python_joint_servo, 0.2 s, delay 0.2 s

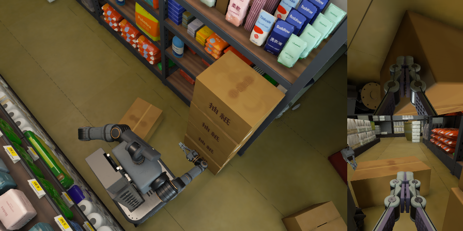R joints 13 -3 45 86 -92 62, 410 40 318, -7 100 1, 100 7 -6, 0. L joints -56 42 64 149 -29 25, 48 485 139, 40 -18 -90, 70 69 18, 0. Torso joints 271. Camera -51 -390 2277, 27 31 -91, 77 -64 1
right.servo_j([0.231, -0.052, 0.788, 1.505, -1.598, 1.077])
right.gripper.move(0.000)
left.servo_j([-0.975, 0.729, 1.122, 2.603, -0.502, 0.432])
left.gripper.move(0.000)
torso.move(0.271)

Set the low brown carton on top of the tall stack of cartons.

right.servo_j([0.232, -0.052, 0.786, 1.505, -1.598, 1.076])
left.servo_j([-0.895, 0.814, 1.091, 2.385, -0.412, 0.608])
